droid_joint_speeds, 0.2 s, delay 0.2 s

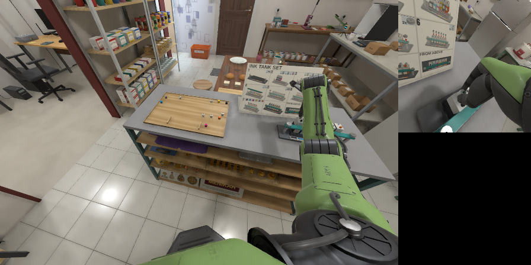R joints 48 47 57 -89 51, 530 -657 131, 0 -3 -100, 13 -99 3, 3, tips 16 35 124, 16 60 125, 7 45 63, -10 43 56. Torso joints 691. Base. Camera 127 -17 584, 65 -14 -75, -21 -98 0

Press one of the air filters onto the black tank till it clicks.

[0.00, 0.00, -0.02, 0.02, 0.00, 1.00, 0.000, 0.000, 0.000, 0.000, 0.000, 0.000, 0.000, 0.000, 0.000, 0.000, 0.000, 0.000, 0.000, 0.000, 0.000, 0.00]
